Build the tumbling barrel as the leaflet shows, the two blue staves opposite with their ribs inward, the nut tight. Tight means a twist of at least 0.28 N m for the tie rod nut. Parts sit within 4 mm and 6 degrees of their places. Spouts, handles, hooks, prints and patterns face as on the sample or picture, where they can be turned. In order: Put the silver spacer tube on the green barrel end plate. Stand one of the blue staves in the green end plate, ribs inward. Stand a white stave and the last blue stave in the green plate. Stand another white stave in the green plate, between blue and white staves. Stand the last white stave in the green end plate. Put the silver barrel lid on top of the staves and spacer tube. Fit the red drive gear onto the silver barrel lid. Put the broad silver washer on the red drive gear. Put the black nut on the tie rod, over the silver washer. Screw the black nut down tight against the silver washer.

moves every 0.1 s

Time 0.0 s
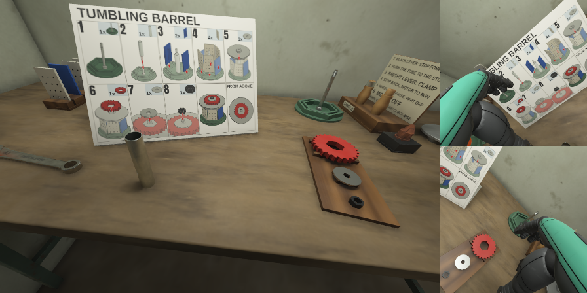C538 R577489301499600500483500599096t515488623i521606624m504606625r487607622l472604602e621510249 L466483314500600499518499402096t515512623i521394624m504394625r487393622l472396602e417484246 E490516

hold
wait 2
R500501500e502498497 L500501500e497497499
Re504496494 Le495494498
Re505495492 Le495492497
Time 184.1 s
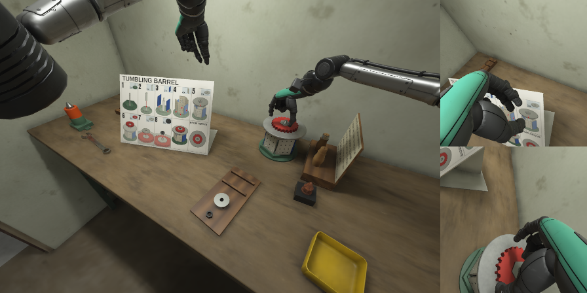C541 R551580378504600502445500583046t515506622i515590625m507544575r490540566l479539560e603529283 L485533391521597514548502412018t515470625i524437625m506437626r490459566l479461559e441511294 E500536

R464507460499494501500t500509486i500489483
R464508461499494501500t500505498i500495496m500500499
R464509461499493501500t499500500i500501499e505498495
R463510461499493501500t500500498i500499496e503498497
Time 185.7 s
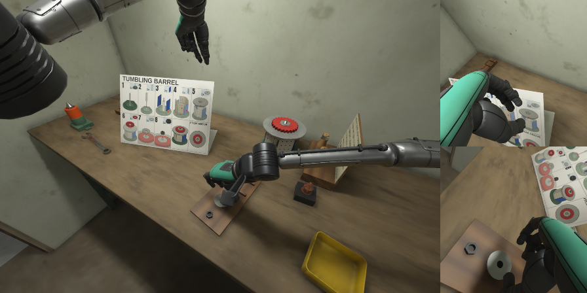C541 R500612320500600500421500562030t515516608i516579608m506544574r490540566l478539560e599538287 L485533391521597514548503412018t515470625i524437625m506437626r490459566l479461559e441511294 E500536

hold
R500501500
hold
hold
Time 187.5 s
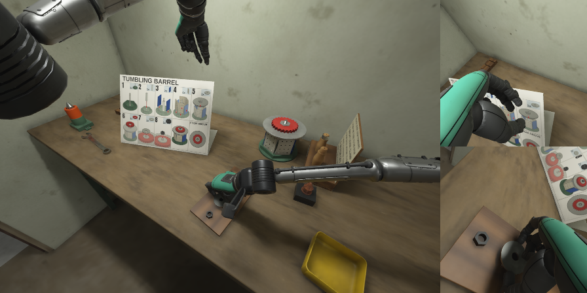C541 R500622320499600499422500563029t516517607i516580608m506544574r490540566l478539560e598545287 L485533391521597514548503412018t515470625i524437625m506437626r490459566l479461559e441511294 E500536

Rt500504500i501492498m500500497r500500497l501500497
Rt500506500i501490498
Rt500507499i501492498m500500497r500500497l501500497
R500499500t501510497i501491497m500500497r500500497l501500497
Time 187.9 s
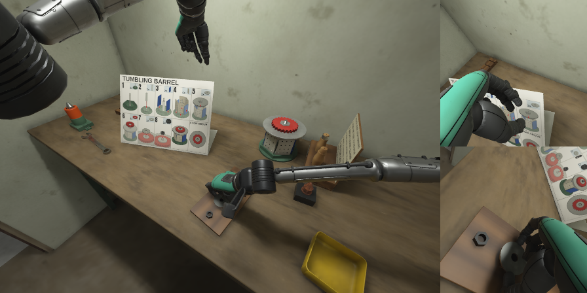C541 R500622320499600499422500563028t516517607i516576608m506544571r490540563l479539556e598545287 L485533391521597514548503412018t515470625i524437625m506437626r490459566l479461559e441511294 E500536

R500499500m500500497r500500497
R500499500i501492498m500500497r500500497l500500498
R500499500t501506499i501493499m500500497r500500497l500500498
hold
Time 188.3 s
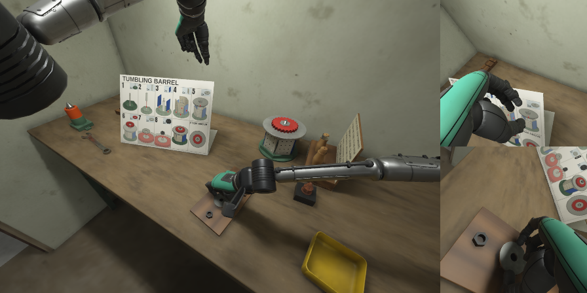C541 R500621320499600499422500563026t517519607i516576608m506544567r491540559l479539554e598544287 L485533391521597514548503412018t515470625i524437625m506437626r490459566l479461559e441511294 E500536

R500499500m500500497r499501498l500501499
R500499500t500507498i501492498l500501499
R500498500
Rt500505499i501495499m500501499r500502499l500501499
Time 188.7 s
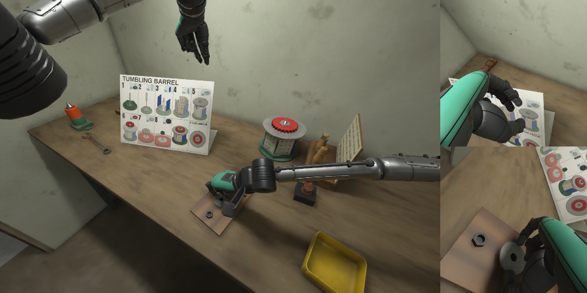C541 R500621320499600499422500563026t517519607i516576608m506544564r490541558l479540552e598544287 L485533391521597514548503412018t515470625i524437625m506437626r490459566l479461559e441511294 E500536

R500497500t500503499i501496499m500501501r500501500l500501500
R500491500m500500502r500501502l500500501
R501483500m500500503r500500502l501500502e502488500
R505472505r500500502e504481498
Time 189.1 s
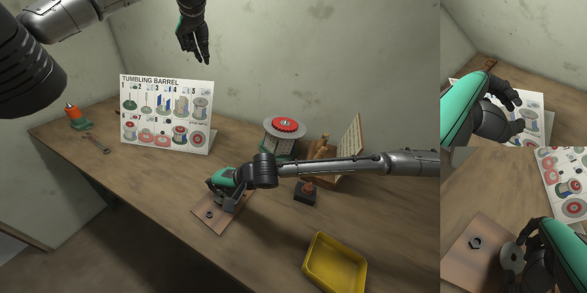C541 R501616320499600499422500563026t517519607i517576608m506544567r490542559l479541554e599541287 L485533391521597514548502412018t515470625i524437625m506437626r490459566l479461559e441511294 E500536

R510463511500501500500e509478494
R519462520500505500500l500499501e513478490
R527466528500508500500
R531468533500509500500
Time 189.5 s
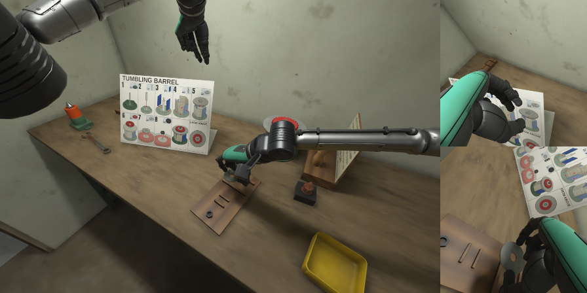C541 R510600331499600500428499569026t517519607i517576608m506544567r490542560l478540555e604533283 L485533391521597514548503412018t515470625i524437625m506437626r490459566l479461559e441511294 E500536

R532469533500508500500
R532470534500508499500
R532471534500508499500
R533474535500508500500
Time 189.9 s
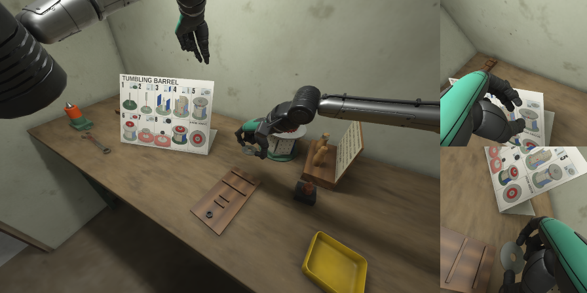C541 R524587346499600500437500577026t517519607i517576608m506544567r490542560l478540555e608529279 L485533391521597514548503412018t515470625i524437625m506437626r490459566l479461559e441511294 E500536

R535478536500509500500
R536482538500509499500e499494500
R536486538500509499500e496493503
R536491539500509500500
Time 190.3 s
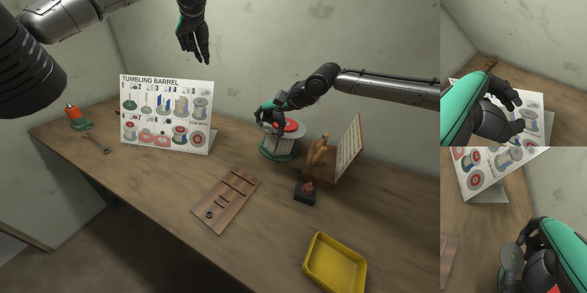C541 R539580363500600499448500585026t517519607i517576608m506544567r490542560l478540555e608527278 L485533391521597514548503412018t515470625i524437625m506437626r490459566l479461559e441511294 E500536

R537495539500509500500
R538497540500509500500
R537499539501510500500
R534504536501510499500
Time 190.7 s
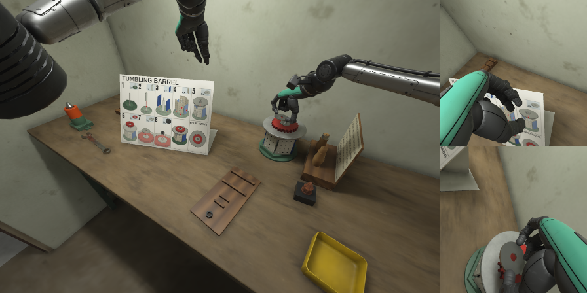C541 R555579381499600499460500592026t517519607i517576608m506544567r490542560l478540555e604528282 L485533391521597514548503412018t515470625i524437625m506437626r490459566l479461559e441511294 E500536

R530509532501508499500
R519515520501505499500
R508519509e495505504
R502512502
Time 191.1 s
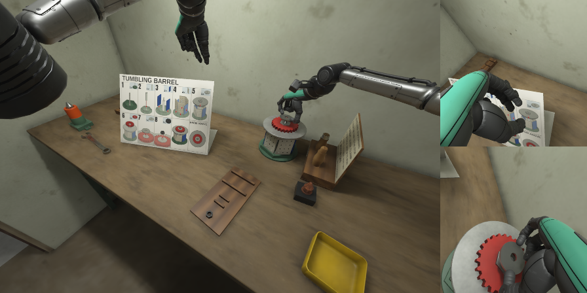C541 R562586388500600500466500594026t517519607i517576608m506544567r490542560l478540555e599531286 L485533391521597514548503412018t515470625i524437625m506437626r490459566l479461559e441511294 E500536

R500503500
hold
hold
hold
R500501499501500499500
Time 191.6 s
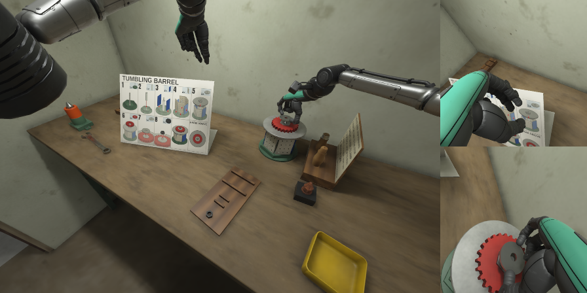C541 R562586389500600500466500594026t517519607i517576608m506544567r490542560l478540555e599531287 L485533391521597514548503412018t515470625i524437625m506437626r490459566l479461559e441511294 E500536

R500501499503500497500
R501501499505499496500
R501501500505499495500
R501502500503500497500
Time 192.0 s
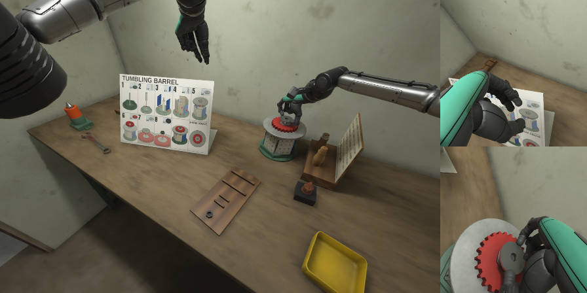C541 R563587389506600506465496594026t517519607i517576608m506544567r490542560l478540555e601531285 L485533391521597514548503412018t515470625i524437625m506437626r490459566l479461559e441511294 E500536

R500503500502500499500
R501504499
R500505499
R500505500
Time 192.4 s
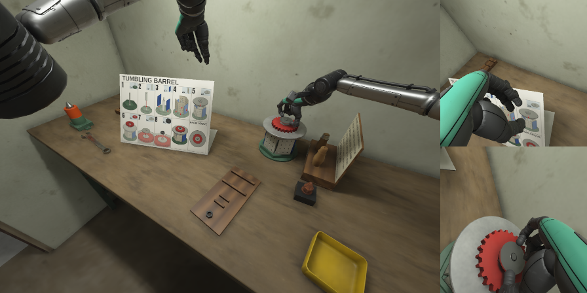C541 R563589389507599508465495594026t517519607i517576608m506544567r490542560l478540555e601531285 L485533391521597514548503412018t515470625i524437625m506437626r490459566l479461559e441511294 E500536

R499505500
R499504500
R500504499
R500503499
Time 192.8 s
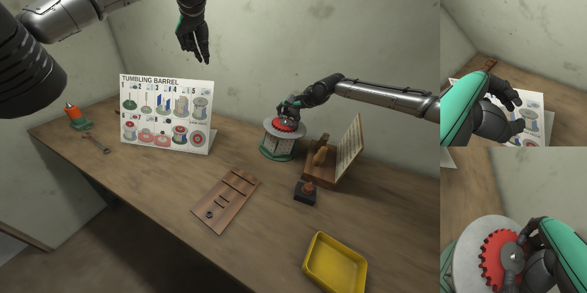C541 R563591389506599508465495594026t517519606i517576608m506544567r490542560l478540555e601532285 L485533391521597514548503412018t515470625i524437625m506437626r490459566l479461559e441511294 E500536

hold
hold
Rt501503500i500495498m500499501
hold
Lt500504501i500494502m500503497
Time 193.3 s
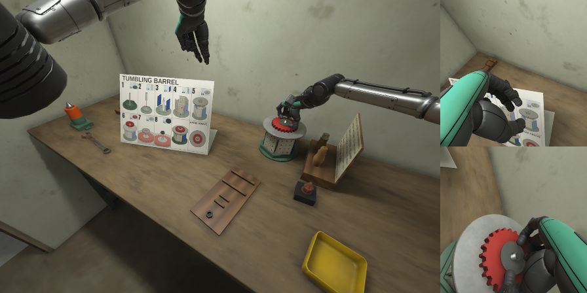C541 R563591389506599508465495594026t516519606i516576608m506544568r490542560l478540555e601532285 L485533391521597514548503412018t515470625i524437625m506437626r490459566l479461559e441511294 E500536

Lt500517502i498480503m499514485
Lt500531501i497467501m499520466
Lt501535498i494467497m500512460
Lt501526496i495478495m501505470
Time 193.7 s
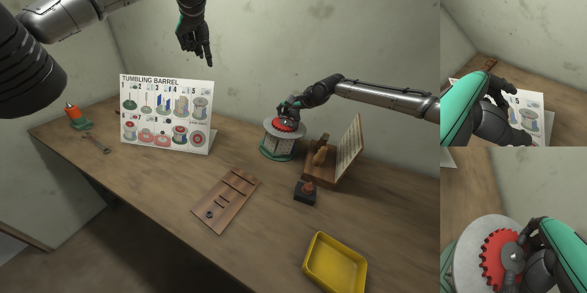C541 R563591389507599508465495594026t517519606i516576608m506543568r490542560l478540555e601532285 L485533391521597514548503412045t515493627i522410628m505456599r490459566l479461559e441511294 E500536

Li494490497m501501486
Lm501501494
Lm500499495
hold
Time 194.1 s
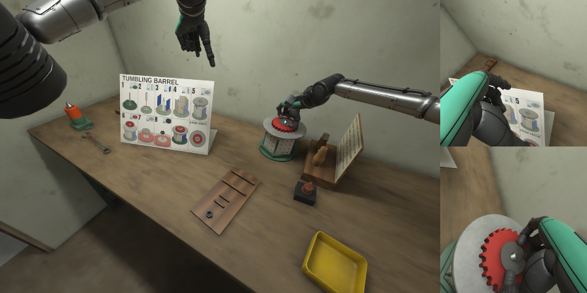C541 R563591389507599508465495594026t517519606i516576608m506543568r490542560l478540555e601532285 L485533391521597514548503412071t515512623i515395624m506457576r490459566l479461559e441511294 E500536

hold
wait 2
Rt501502500i500497499 Lt499491502i500510502
Rt500501500i500499500 Lt499485502i500516502
Rt499499500i500501500 Lt500485501i501516501
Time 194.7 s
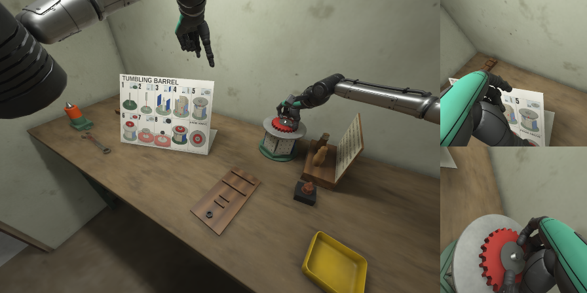C541 R563591389507599508465495594026t517519606i516576608m506543568r490542560l478540555e601532285 L485533391521597514548503412064t515507624i515401625m506456574r490459566l479461559e441511294 E500536

Rt499498500i500502500 Lt500489500i500511500
Rt500497501i500503501 Lt500491500i500511500
Ri499502502 Lt500489500i500512500
Rt500498501i499502502 Lt500489500i500511500
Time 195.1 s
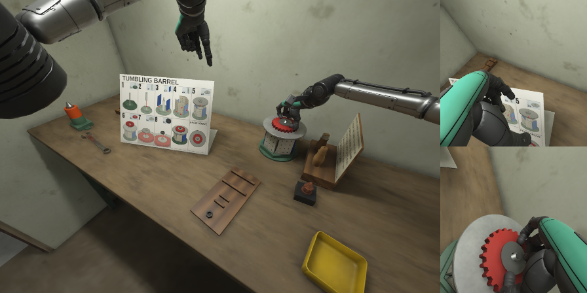C541 R563591389506599508465495594029t516517607i516579609m506543568r490542560l478540555e601532285 L485533391521597514548503412037t515490625i515420626m506456574r490459566l479461559e441511294 E500536

Rt500498501i499500500 Lt500491500i500511500
Rt500498501 Lt500491500i500506500
Lt500501500i500502500
Rt501498501 Lt501496499i501508499m500500499r500500499
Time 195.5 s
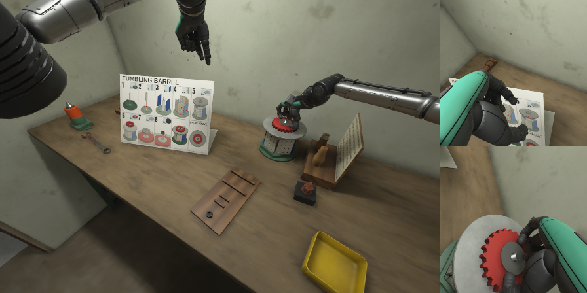C541 R563591389507599508465495594030t516516607i515579609m506543568r490542560l478540555e601532285 L485533391521597514548503412022t515480625i515429626m506456574r490459566l479461559e441511294 E500536

Lt500497500i500502500m500500501r500501500
Lt500495499i500504499m500501500
Lt500499500i499498500m500500501
R500496500 L500502497500501500500t500498500
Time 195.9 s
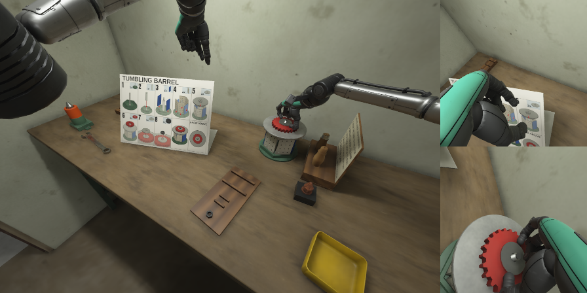C541 R563591389507599508465495594031t516516607i515579609m506543568r490542560l478540555e601532285 L485533391521597514548503412017t515477624i516433625m506457574r490460566l479461559e441511294 E500536

R500483500t501498501 L501509488500505501500
R500468500t500499501m500500501r500500501l500500501 L501516478500509502500
R500458499t499500500m500500503r500500502l500500502e500482498 L500523469500513503500
R499456499i500500501m500500504l500499504 L501527462500515503500
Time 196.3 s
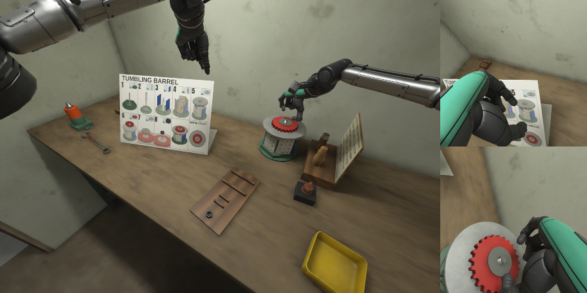C541 R563579388506599508465495594032t516514609i515579609m506543569r490542561l478540556e602528284 L486540382519597512537504407017t515475624i515431625m506456574r490460566l479461559e428513292 E500536

R499461499i500500501m500500504r500500502l501499503 L502530459500516504500
R500473500i500499500m500500503r500500502l501500502 L502532459499517504500e466510490
R501487501i500500499r500500502l501500501 L502533459499517504500e468509488
Rl500500501 L502532459499517504500
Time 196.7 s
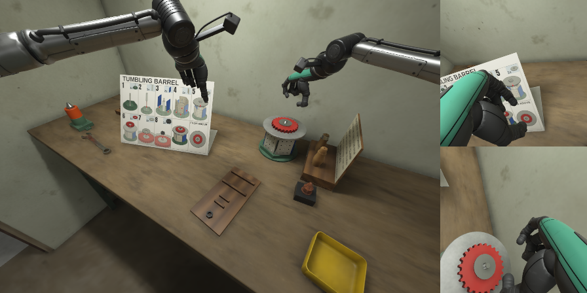C541 R563568389506599508465495594032t516514608i516579609m506543574r490542564l479539559e601524284 L487554365516598508513506401017t515475624i515431625m506456574r490460566l479461559e412518288 E500536

Rr500499501 L503531459499517504500
R500500499r500499501 L503532459499517504500
Rr500499501 L502532459499518504500
Rr500499501 L502532459499518504500e481509488
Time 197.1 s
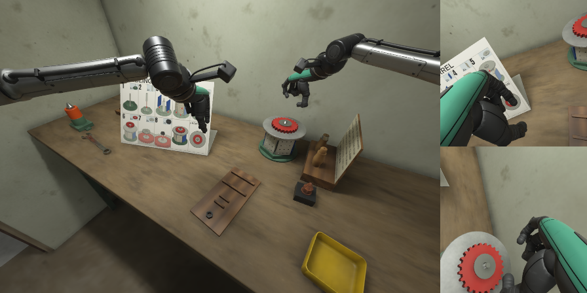C541 R563568389507599508465495594032t516514608i516579609m506543574r490541565l478539559e601524284 L488566349512599504490506401017t515475624i515431625m506456574r490460566l479461559e402524283 E500536

L502531459500517504500
L503531459500516503500
R500499500 L503532459499516504500
L502532459499517504500
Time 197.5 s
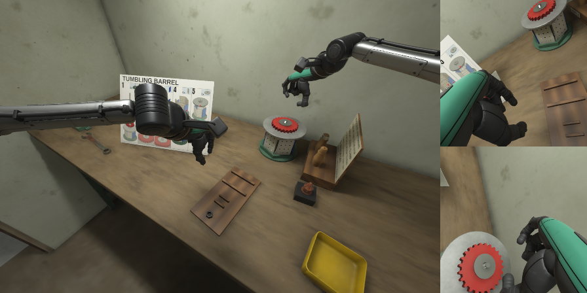C541 R563568389507599508465495594032t516514608i516579609m506543574r490540566l479539559e601524284 L489579331507600502465504406017t515475624i515431625m506456574r490460566l479461559e396529278 E500536

L502531459499517504500e490509492
L502531462499516504500e492508494
L502529470500514503500e495510496
L502530478500511502500e497513498
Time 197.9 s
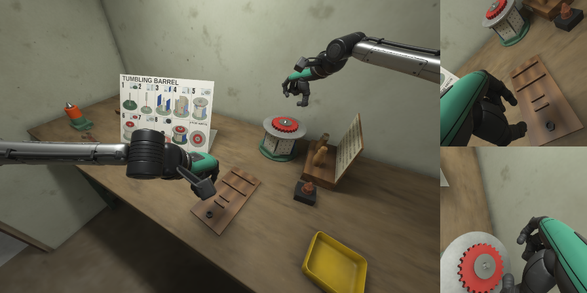C541 R563568389507599508465495594032t516514608i516579609m506543574r490540566l479539559e601524284 L490595312501600500441501419017t515475624i515431625m506456574r490460566l479461559e392533275 E500536

L501535486e501516501
L500537492
L500530497
L500519500
